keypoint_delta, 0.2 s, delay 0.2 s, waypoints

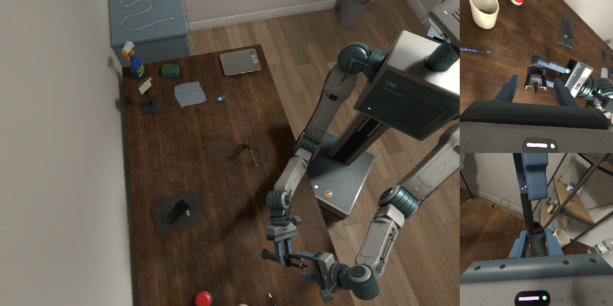R 189 1053 60, 9 35 -93, -81 -51 -27, 32. L 236 996 36, -60 76 24, -30 -49 82, 66. Camera 1264, -1 91 41, 100 1 0

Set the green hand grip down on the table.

R464511521475484492528517509 L529461489500499500501499500
